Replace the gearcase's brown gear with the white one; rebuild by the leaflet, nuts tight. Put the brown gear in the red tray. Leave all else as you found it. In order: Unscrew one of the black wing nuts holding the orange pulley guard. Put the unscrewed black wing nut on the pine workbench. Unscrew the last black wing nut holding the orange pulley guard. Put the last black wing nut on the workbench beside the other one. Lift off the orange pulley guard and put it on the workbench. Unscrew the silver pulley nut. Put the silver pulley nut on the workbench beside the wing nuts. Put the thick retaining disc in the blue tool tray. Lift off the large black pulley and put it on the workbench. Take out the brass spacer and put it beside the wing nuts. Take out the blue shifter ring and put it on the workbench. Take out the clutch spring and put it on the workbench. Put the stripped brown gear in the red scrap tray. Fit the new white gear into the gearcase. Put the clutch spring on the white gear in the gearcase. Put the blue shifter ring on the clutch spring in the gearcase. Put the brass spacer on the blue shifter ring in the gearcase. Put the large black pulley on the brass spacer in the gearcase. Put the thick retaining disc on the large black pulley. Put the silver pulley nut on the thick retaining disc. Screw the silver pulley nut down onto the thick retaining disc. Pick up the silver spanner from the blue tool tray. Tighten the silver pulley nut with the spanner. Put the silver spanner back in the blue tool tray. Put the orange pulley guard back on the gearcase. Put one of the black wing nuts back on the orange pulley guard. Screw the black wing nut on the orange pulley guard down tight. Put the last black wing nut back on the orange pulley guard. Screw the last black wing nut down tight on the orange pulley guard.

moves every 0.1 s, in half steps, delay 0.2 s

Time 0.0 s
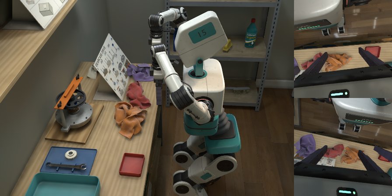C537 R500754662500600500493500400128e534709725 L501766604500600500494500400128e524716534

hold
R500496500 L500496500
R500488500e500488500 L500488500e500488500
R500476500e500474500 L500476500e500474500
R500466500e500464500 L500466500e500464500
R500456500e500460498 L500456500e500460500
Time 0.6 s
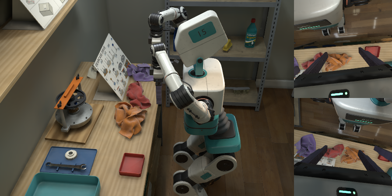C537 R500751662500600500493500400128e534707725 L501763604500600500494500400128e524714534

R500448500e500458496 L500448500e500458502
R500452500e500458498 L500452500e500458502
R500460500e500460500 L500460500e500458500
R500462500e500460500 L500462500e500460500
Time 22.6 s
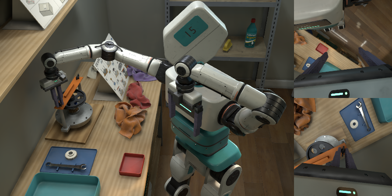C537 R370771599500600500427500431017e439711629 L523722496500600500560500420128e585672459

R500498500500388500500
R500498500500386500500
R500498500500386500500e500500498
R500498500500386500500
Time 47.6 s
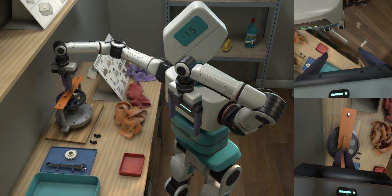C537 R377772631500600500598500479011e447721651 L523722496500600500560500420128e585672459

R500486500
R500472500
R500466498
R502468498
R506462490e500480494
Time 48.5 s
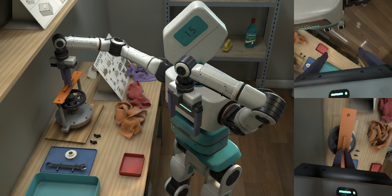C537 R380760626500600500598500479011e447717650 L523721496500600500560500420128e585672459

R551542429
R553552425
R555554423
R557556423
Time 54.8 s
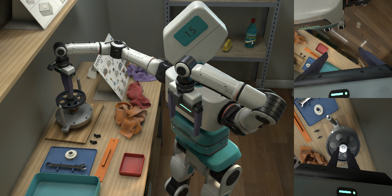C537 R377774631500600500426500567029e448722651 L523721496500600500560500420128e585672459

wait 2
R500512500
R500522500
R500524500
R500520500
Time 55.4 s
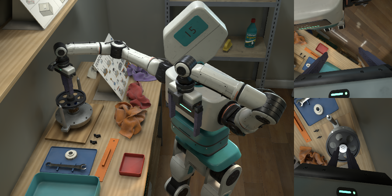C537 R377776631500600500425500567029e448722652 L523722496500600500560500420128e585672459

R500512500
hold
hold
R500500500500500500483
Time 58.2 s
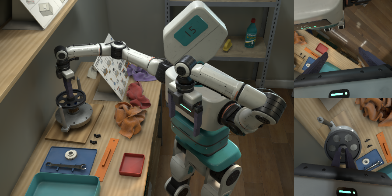C537 R377779631500600500576500435016e448723652 L523722497500600500560500420128e585672459

R500498500500386500500e502496500
R500498500500388500500
R500498500500388500500
R500498500500386500500
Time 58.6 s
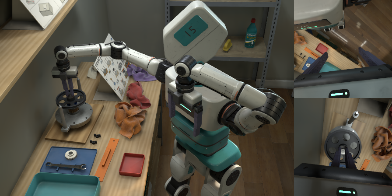C537 R377779631501600500599499516016e448723652 L523721497500600500560500420128e585672459

R500498500500394500511
R500498500500434500500
hold
hold
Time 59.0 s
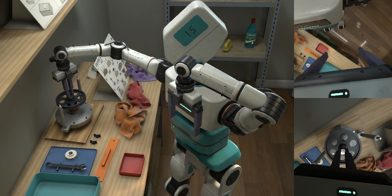C537 R377779631500600500564499577018e448723652 L523722497500600500560500420128e585672459

R500500500500508500500
R500502500500546500500e502492500
R500502500500588500500
R500498500500606500500
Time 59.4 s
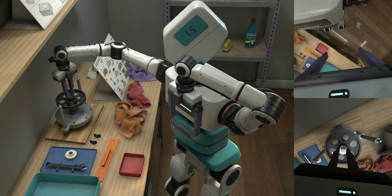C537 R377779631500600500574499567027e448723652 L523722496500600500560500420128e585672459

R502500500500610500500
R500500500500610500500
R500500500500610500500
R500500500500610500500e500496500
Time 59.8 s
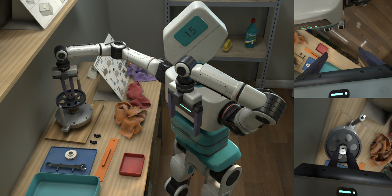C537 R377779630500600500600500491027e448723652 L523721497500600500560500420128e585672459

R500500500500610500500
R500500500500610500500
R502502500500610500500
R500500500500608500500
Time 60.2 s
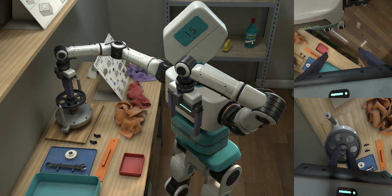C537 R377779630500600500560500420027e448723652 L523722496500600500560500420128e585672459

R500500500500608500500e498494498
R500500500500610500500
R500500500498610500500
R500500500498610500500
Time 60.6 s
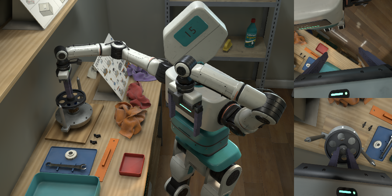C537 R377779630500600500481500402027e448723652 L523722496500600500560500420128e585672459

R500500500500610500500
R500500500500610500500e500496500
R500500500500610500500
R500500500500610500500
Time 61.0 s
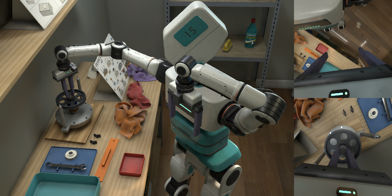C537 R377779631500600500414500449027e448723652 L523721497500600500560500420128e585672459

R500500500500602500485
R500500500500562500500
R502500500500522500500
R500500500
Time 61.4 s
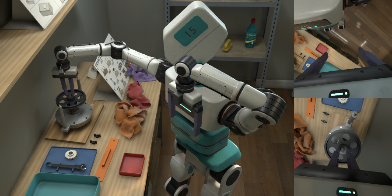C537 R377779630500600500401500515027e448723652 L523722496500600500560500420128e585672459

hold
hold
hold
R500500500500498500495
hold
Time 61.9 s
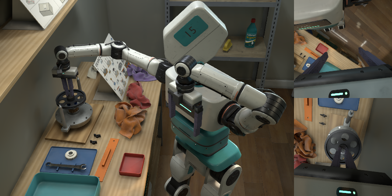C537 R377779630500600500401500517016e448723652 L523722496500600500560500420128e585672459

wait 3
R502500502
hold
hold
R502500502500454500500
R502500502500408500500e502494502
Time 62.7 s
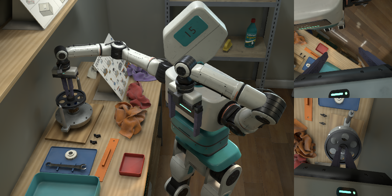C537 R377779630500600500401500516016e448723652 L523722496500600500560500420128e585672459

R500500502500392500500
R500500502500390500500
R500500502500390500500
R500500502500390500500
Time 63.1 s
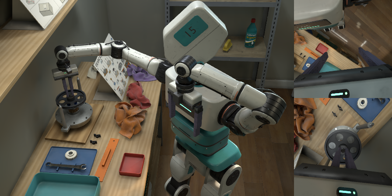C537 R377779630500600500418500443016e448723652 L523722496500600500560500420128e585672459

R500500502500390500500
R500500502500390500500
R500500502500390500500e502496500
R500500502500390500500
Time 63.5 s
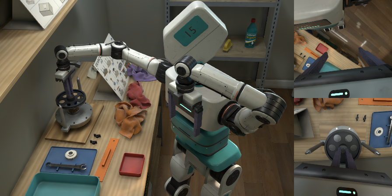C537 R377779631500600499487499401016e448723652 L523722496500600500560500420128e585672459

R500500502500392500500
R500500502500392500500
R500500502500390500500
R500500502500390502500e502492502
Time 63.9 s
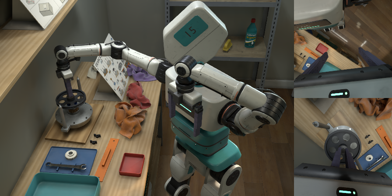C537 R377779631500600499565499424016e448723652 L523722496500600500560500420128e585672459

R502500502500390502500
R502500502500390500500
R502500502502390500500
R502500502502390500500
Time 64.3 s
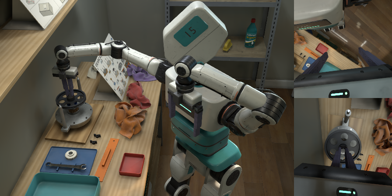C537 R377779631500600499600500497016e448722652 L523722496500600500560500420128e585672459

R502500502500390500500
R502500502500398500511
R502500502500438500500
R502500502500478500500
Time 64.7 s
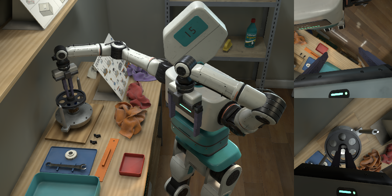C537 R377779631500600500570500571016e448723652 L523722496500600500560500420128e585672459

hold
hold
hold
R500500498500508500500
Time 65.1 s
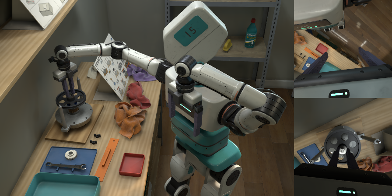C537 R377779631500600500563500578027e448723652 L523721497500600500560500420128e585672459

R500500498500548500500e498490498
R500500500500588500500
R500498500500606500500
R500500500500610500500
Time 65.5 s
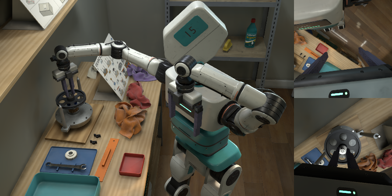C537 R377779631500600500586500551027e448722652 L523721497500600500560500420128e585672459

R500502500500610500500
R500500500500610500500
R500500500500610498500
R500500500500610498500e502494498
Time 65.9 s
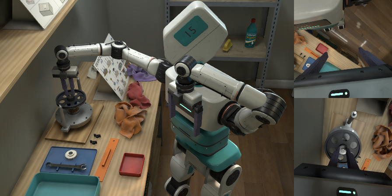C537 R377779631500600500596500470027e448723652 L523722497500600500560500420128e585672459

R500500500500610500500
R500498498500608500500
R500502500500608500500
R500500500500610500500
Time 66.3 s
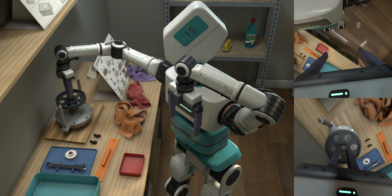C537 R377779631500600500542500409027e448723652 L523721496500600500560500420128e585672459

R500500500500610500500
R500500500500610500500e502492500
R500500500500610500500
R500498500498610500500
